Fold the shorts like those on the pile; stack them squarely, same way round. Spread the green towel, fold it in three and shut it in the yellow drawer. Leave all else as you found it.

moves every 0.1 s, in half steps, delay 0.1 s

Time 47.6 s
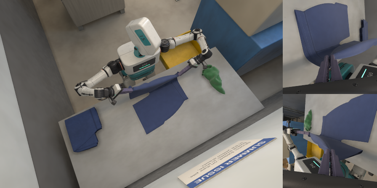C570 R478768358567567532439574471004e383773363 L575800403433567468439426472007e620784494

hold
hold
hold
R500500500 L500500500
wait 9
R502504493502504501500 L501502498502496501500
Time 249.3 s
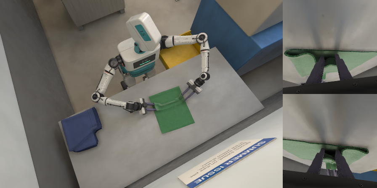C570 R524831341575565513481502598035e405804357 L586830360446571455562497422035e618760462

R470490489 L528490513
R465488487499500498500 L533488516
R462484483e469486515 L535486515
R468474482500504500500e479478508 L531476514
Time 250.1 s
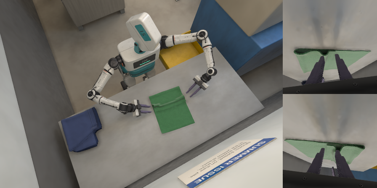C570 R513821334575565508487502599035e397799360 L597821366446571454562497422035e619759469

R489460476499512502500 L515460508501502502500
R491460475501512502500 L514460507
R491460475501512502500 L512460505
R492462479501510502500 L512464507e500496506
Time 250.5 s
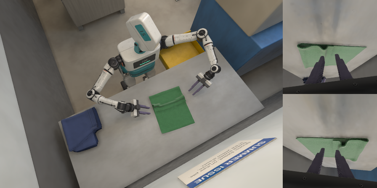C570 R511812329574567502496502600035e398795359 L600812367445570455562498421035e619757470

R493468481501508502500 L510468506e503506505
R494476485501506502500 L509476504
R495486491501506502500 L507486502
R498492494 L502492501
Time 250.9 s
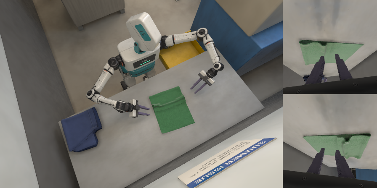C570 R509806325573568498502501600035e399792357 L603806369445571455562498421035e619757471

hold
R500500500
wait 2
Re494482502
Re487468506
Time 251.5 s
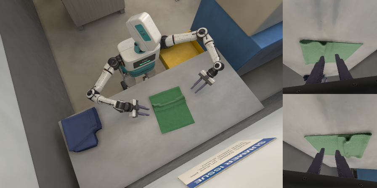C570 R509805324573568497503502600035e399792357 L603805369445571455562498421035e619757471

Re485464506
Re488462507 Le500496500
Re489466507 Le500500500
Re493468506
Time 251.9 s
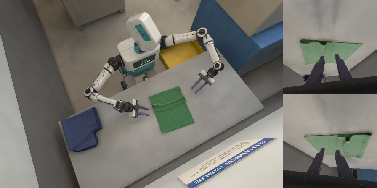C570 R509805324573568497503502600035e396784359 L603805369445571455562498421035e619757471

Re492464508
Re494466508
Re496468507
Re498468507
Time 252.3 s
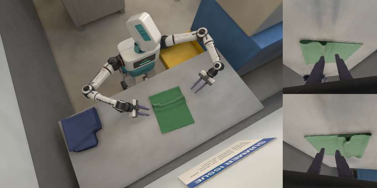C570 R509805324573568497503501600035e395777360 L603805369445571455562498421035e619757471

hold
hold
hold
hold
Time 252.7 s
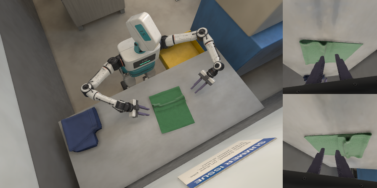C570 R509805324573568497503501600035e394773361 L603805369445571455562498421035e619757471

L502498501499498498500
L507498504
L513496509499496498500
L518496512501494498500
L523494515501494498500
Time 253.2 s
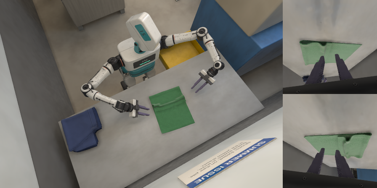C570 R509805324573568497503502600035e394773361 L604805370447571454563497423035e619757473

L528492519501492498500e497492521
L531492523499490498500e495490528
L532490527499490496500e496492532
L537492529501488496500e497496534
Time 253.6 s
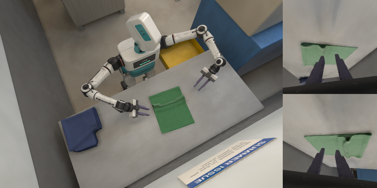C570 R509805324573568497503501600035e394773361 L610803374451572451568496427035e618755478

L540490533501486498500e495496536
L541492537501486498500e496500540
L540494539499486498500e497502542
L538496540500486500500e495508545
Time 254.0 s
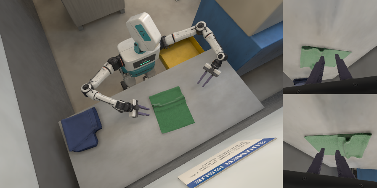C570 R509805324573568497503501600035e394773361 L618801381458573447575495434035e617755486

L536498542501484502500e495510543
L532502541499484504500e494512545
L529504540499486504500e495518543
L524508537499488504500e496524540
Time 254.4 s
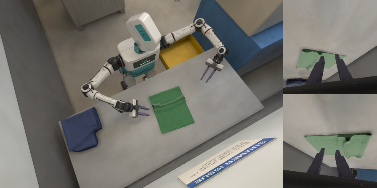C570 R509805324573568497503501600035e394773361 L626801390464572441582495443035e616757496

L517512533498488507500e498530538
L510514528498488509500e497532536
L502518524499490511500e498536532
L496520518497494511500e499534525
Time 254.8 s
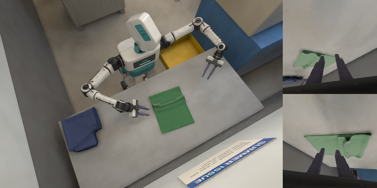C570 R509805325573568497503501600035e394773361 L630803397466569436587498451035e616764505

L490522509497496511500e501538518
L482522501497498511500e503542512
L474520495497500511500e505544505
L468518488499502511500e508544498
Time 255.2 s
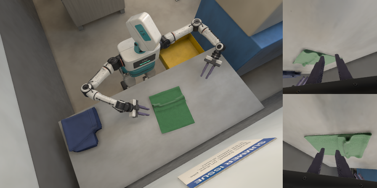C570 R509805324573568497503501600035e394773361 L628807399463564433589505455035e616773509

L462516481498506509500e510544491
L456516477498508507500e510538485
L449512472498508507500
L446506469498510507500e511534478
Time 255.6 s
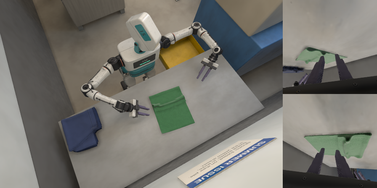C570 R509805324573568497503501600035e394773361 L620811395456560433587510452035e618782508

Re501496502 L444502468497512505500e511528470
Re501498502 L444502468499514502500e512518468
L442498468499514498500e513512465
L440494470499514498500e512508466
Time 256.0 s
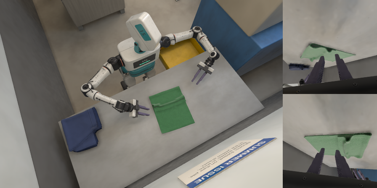C570 R509805324573568497503502600035e394772361 L609812389449558436583512445035e620788502

L441494472501514498500e511504464
L446494475501512496500e510498466
L449494479500512494500e508496467
L452494482500512492500e508492467
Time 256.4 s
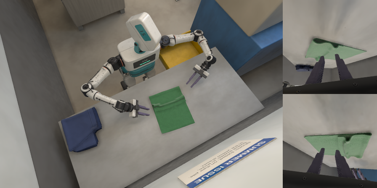C570 R509805324573568497503502600035e394773361 L595811382444559443576511436035e622789493

L455494485502512491500e506488469
L460494488502510491500e505484472
Re499496502 L466494490502510491500e504482476
L471496491502508491500e502484477
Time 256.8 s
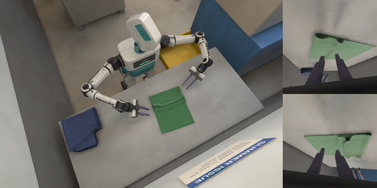C570 R509805324573568497503502600035e394772361 L585810379443564448571507430035e624786487

L473496493500506492500e501488479
L476496494500506492500e500484485
L481498497500506494500e500486485
L485498498500504494500e499486490
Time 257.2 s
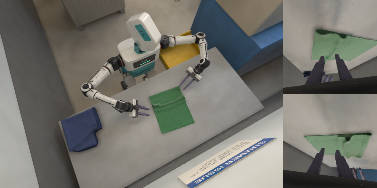C570 R509805324573568497503502600035e394772362 L579809377445568452567502426035e624783482

L489500499500502494500e499488490
L491498498501502496500e500490492
L496500499501502498500
L498500499
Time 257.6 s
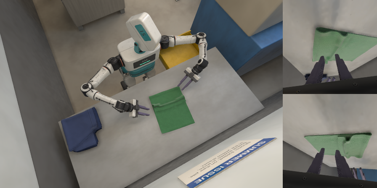C570 R509805324573568497503502600035e394772361 L577809377446570453565500424035e624780480

hold
hold
R504504507500498500500 L500502500
R507510517500498500497 L498508499500500500497
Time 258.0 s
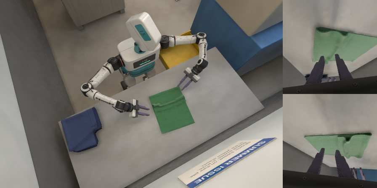C570 R509805324573568497503502600035e394772362 L576809377446571454565500424035e624780479

R512516528501496502500 L497514497
R514520536501494502500 L495518495
R518526543501494502500 L495520495
R519528547501494502496 L492522494500500500496
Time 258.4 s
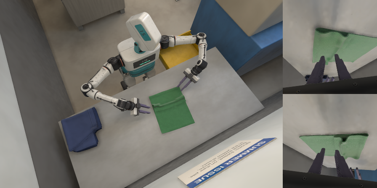C570 R511808330573569499500501600032e394772361 L575811376446571454565500424032e624780479

R520528551500492500500 L492524494
R520530551501492502500 L492526494
R520530551502494501500 L492524494
R520528553502494501496 L494524493498500501496
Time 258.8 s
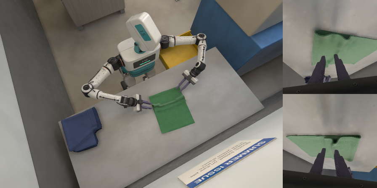C570 R516815341572570503495501600028e395773360 L574817375446571454565500424028e624782478

R520530551501492502500 L494524493
R520530551501492502500 L494524493500500500500
R520528551501492502500 L492524492
R519528547500492500500 L494524491
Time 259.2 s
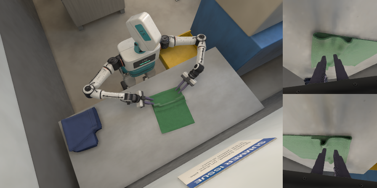C570 R520821352570571507490500599024e398773359 L572822373446571454565500424024e624783477

R514534521 L501530487
R511536493500500500497 L506534482500500500497
R508530483 L506530482
R505520486 L503520489
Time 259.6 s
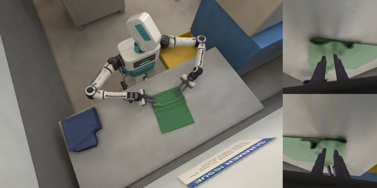C570 R523828357570571509487500599024e401775357 L572828370446571454565500424024e624785475

R500510494 L503510495
hold
hold
hold
